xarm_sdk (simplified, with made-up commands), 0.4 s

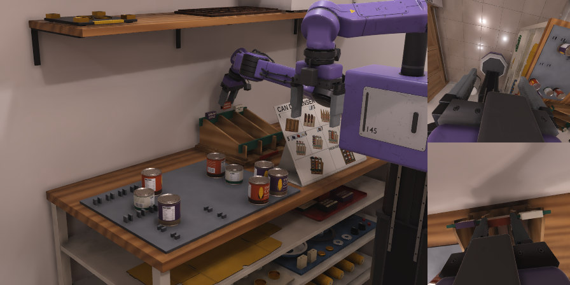R -114 -872 1069, 0 -41 -91, -100 -2 1, 49. L 488 -17 1289, 0 0 -100, 0 -100 0, 94. Base. Camera 1450 620 1599, -67 -67 -31, -71 70 1
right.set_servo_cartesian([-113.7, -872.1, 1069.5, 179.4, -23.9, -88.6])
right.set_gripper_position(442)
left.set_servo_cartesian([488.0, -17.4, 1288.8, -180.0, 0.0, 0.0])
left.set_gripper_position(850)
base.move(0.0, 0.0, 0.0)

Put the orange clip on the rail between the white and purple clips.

right.set_servo_cartesian([-114.0, -871.9, 1063.0, 180.0, -24.4, -89.9])
right.set_gripper_position(354)
left.set_servo_cartesian([489.1, -17.0, 1288.4, -180.0, 0.0, 0.0])
